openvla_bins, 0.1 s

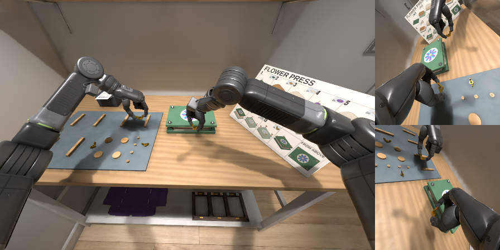R 29 2 491, -1 76 65, -59 -53 60, 16, tips 15 26 124, 15 69 125, 6 45 63, -10 43 56, -22 42 51. L -207 -41 542, 3 75 66, -95 22 -21, 17, tips 15 -25 124, 15 -68 125, 7 -45 62, -10 -43 55, -22 -42 51. Base. Head 0 30. Camera 436, 0 -76 -65

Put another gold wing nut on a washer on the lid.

128 128 127 128 128 128 4 128 128 128 128 128 128 128 128 128 128 128 128 128 128 128 128 128 127 128 128 128 4 128 128 128 128 128 128 128 128 128 128 128 128 128 128 128 129 129 127 128 128
